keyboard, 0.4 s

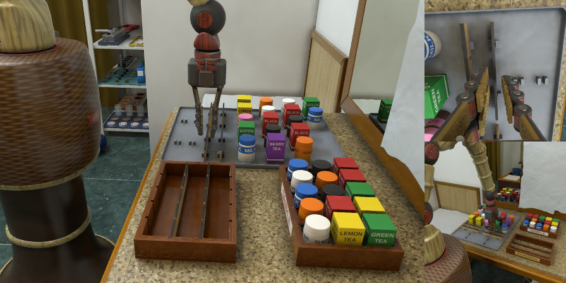R -8 396 890, 0 100 0, -100 0 5, 18. Base. Camera 459, 1 44 90, 100 -2 0

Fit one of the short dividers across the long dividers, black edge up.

> f15 s3 x17
